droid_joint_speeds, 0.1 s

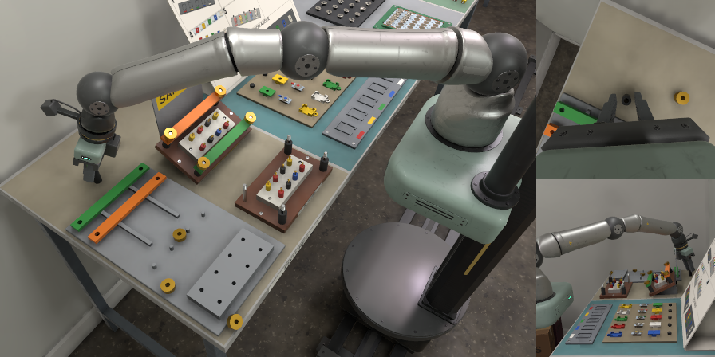R joints -40 76 3 29 -9 56 15, 660 521 40, 30 16 -94, 49 -87 1, 32. Torso joints 498. Base. Camera 18 841 755, 34 -54 -77, -84 -55 2

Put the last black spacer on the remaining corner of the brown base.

[-0.01, -0.02, -0.01, 0.07, 0.00, -0.06, 0.02, 0.71, 0.001, 0.000, 0.000, 0.00]
